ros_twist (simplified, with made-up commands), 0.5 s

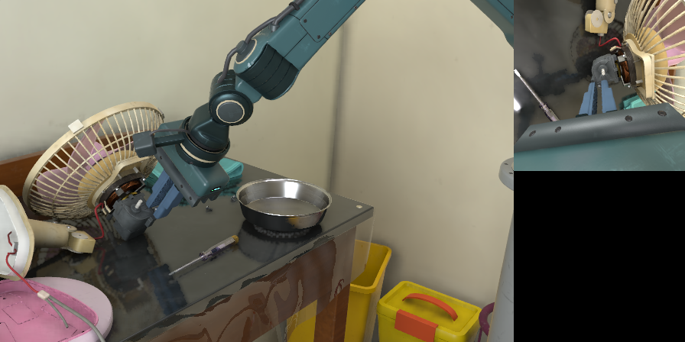R 601 17 57, 44 -37 -82, 57 -59 57, 10. Camera 537 856 426, -8 -93 -35, -100 7 4

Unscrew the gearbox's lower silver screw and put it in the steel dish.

twist: {linear: {x: 0.000, y: 0.000, z: 0.000}, angular: {x: 0.78, y: -0.66, z: -1.45}}
gripper: {position: 0.010}
